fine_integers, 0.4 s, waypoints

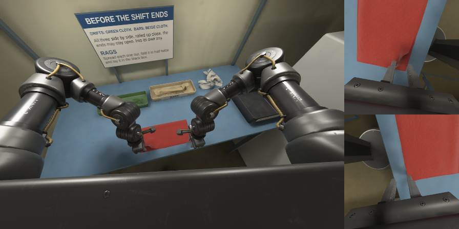R 328 -123 45, -1 8 -100, 98 19 0, 30. L 321 144 42, 1 -6 -100, -98 -19 0, 30. Base. Head -3 57. Camera 120 -4 671, 54 -3 -84, -5 -100 0
32833,-12313,4516,-19610,-23782,-784,2984,32149,14391,4240,23915,-19713,803,3001,0,0,0,-508,10013

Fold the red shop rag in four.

32680,-12566,5878,-19663,-23884,-899,2984,31718,14666,5554,23912,-19713,792,3001,-30,0,0,-516,10013
